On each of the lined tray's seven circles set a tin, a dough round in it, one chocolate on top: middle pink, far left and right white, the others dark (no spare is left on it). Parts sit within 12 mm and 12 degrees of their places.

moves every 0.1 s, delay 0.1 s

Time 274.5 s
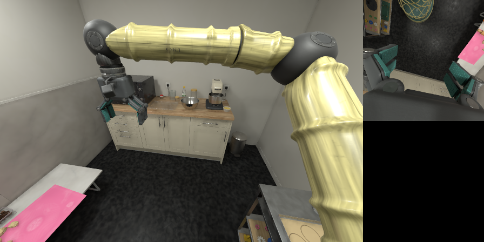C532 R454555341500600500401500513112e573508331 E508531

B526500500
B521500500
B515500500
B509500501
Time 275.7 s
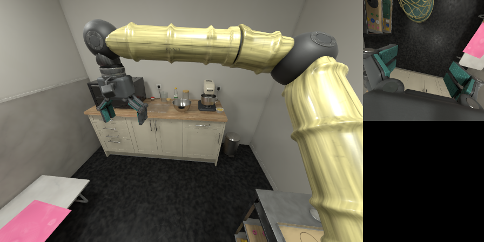C532 R454555341500600500401500513112e573508331 E508531

R501500501 B510499448
B512499442
R501499499 B513499437
B514499432
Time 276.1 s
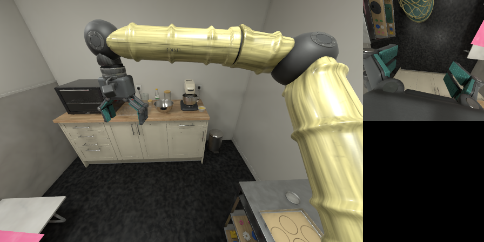C532 R454556341500600500401500513112e574508331 E508531

B514499429
B515499425
B516498422
R501500500 B517498419
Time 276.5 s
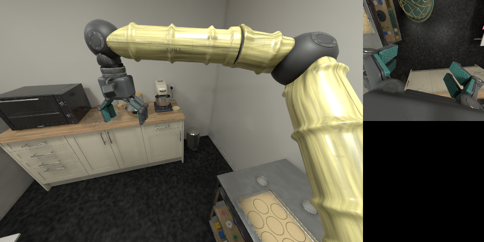C532 R454555341500600500401500513112e574508331 E508531

B517498419
B517498418
B517498418
B516498418
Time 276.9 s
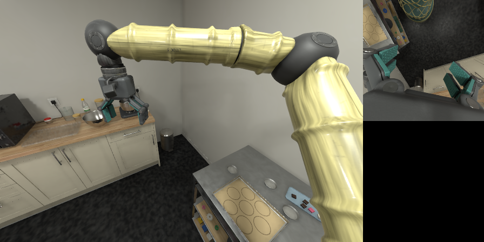C532 R455556341500600500401500513112e574508331 E508531

B516498419
B516498420
B516498424
B515498427
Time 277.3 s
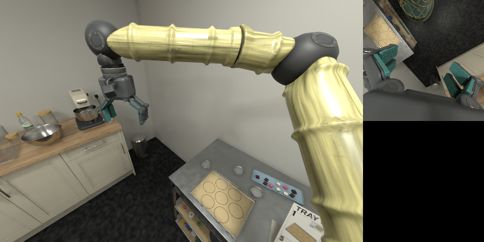C532 R455556341500600500401500513112e574508331 E508531

B514498430
B513498435
R499499499 B512498439
B511498444
